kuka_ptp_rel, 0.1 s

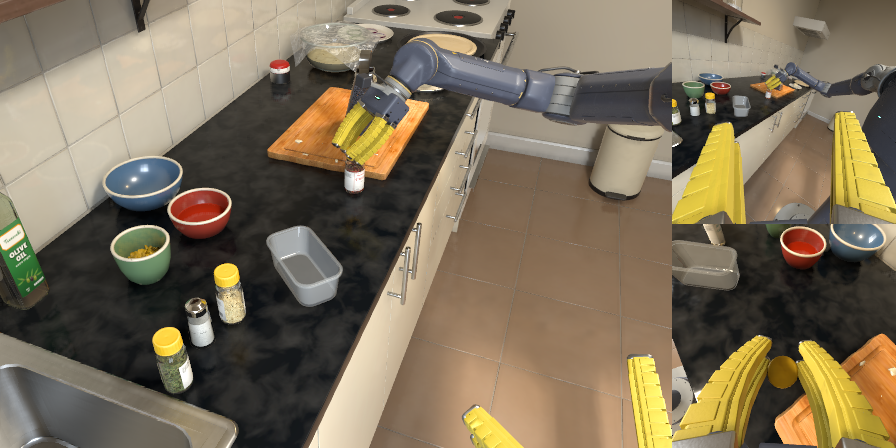R joints -1 64 15 98 -117 77 -48, 554 -589 101, 64 32 -70, 44 -90 -1, 33. L joints 26 49 -13 124 -73 69 -44, 443 162 286, 2 -100 -7, -93 -4 36, 110. Camera 650 438 689, -6 -80 -60, -100 7 0

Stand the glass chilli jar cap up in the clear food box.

R: PTP_REL {A1 0.49, A2 1.12, A3 0.20, A4 0.54, A5 0.42, A6 0.69, A7 0.86}
R: GRIP(24.5)
